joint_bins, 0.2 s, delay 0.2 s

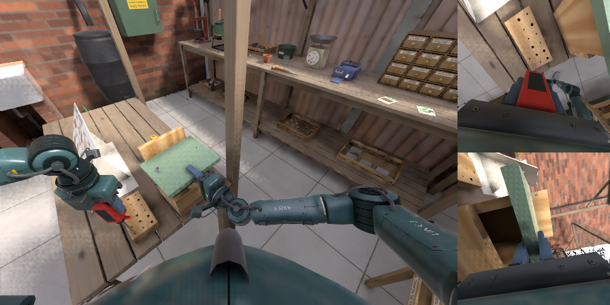R joints 52 20 -98 100 -54 -41 18, 458 124 210, 68 73 0, -1 1 100, 18. L joints 96 80 -109 128 -97 78 -130, 329 322 205, -1 -1 -100, 3 -100 1, 42. Torso joints 479. Base. Head 0 44. Camera 111 0 630, 72 0 -69, 0 -100 0

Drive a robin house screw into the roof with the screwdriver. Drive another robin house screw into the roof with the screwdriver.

128 128 128 128 128 128 128 1 125 127 127 127 126 125 128 74 128 128 128 128 128 128
